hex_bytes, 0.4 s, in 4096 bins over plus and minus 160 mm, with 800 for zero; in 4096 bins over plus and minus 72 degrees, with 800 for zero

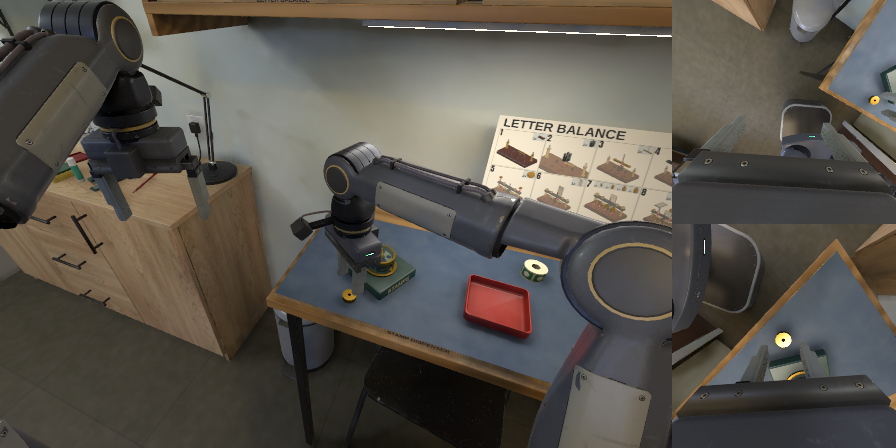R 26 427 403, 0 100 0, -48 0 88, 44. L -260 263 386, 0 100 0, 100 0 3, 110. Base. Camera 498, 0 60 80, 100 0 0

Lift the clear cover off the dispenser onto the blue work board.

6318A364B7FF8009AD4E87FE7FC800800800800000800800800
